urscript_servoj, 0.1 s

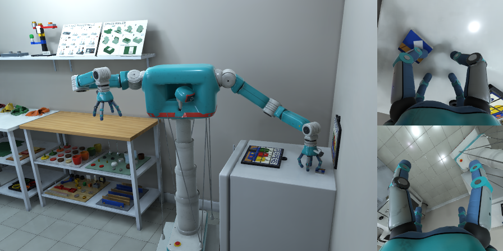R joints 47 82 -27 128 100 -104 -33, 334 -350 340, 0 0 -100, 0 100 0, 126, tips 0 -73 123, 72 0 123, 0 72 123, -72 0 123. L joints -5 54 17 63 -127 81 -56, 253 718 21, 2 2 -100, 92 -39 1, 56, tips 0 35 123, 39 0 123, 0 -35 123, -35 0 123. Torso joints 599. Base. Camera 1764 307 756, -94 -15 -31, -14 99 -4
servoj([0.8264, 1.4268, -0.4734, 2.2286, 1.7523, -1.8177, -0.5708]) # right
rq_move(0) # right
set_thumb([0.000, -0.073, 0.123]) # right
set_index([0.072, 0.000, 0.123]) # right
set_middle([0.000, 0.072, 0.123]) # right
set_ring([-0.072, 0.000, 0.123]) # right
servoj([-0.0948, 0.9397, 0.2993, 1.1079, -2.2148, 1.4116, -0.9796]) # left
rq_move(141) # left
set_thumb([0.000, 0.035, 0.123]) # left
set_index([0.039, 0.000, 0.123]) # left
set_middle([0.000, -0.035, 0.123]) # left
set_ring([-0.035, 0.000, 0.123]) # left
set_torso([0.599])
set_base([0.000, 0.000, 0.0000])

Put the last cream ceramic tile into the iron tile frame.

servoj([0.8310, 1.4232, -0.4753, 2.2277, 1.7523, -1.8209, -0.5677]) # right
servoj([-0.1122, 0.9250, 0.2925, 1.1467, -2.2085, 1.4270, -0.9521]) # left
set_index([0.031, 0.000, 0.123]) # left
set_base([0.000, 0.000, -0.0002])
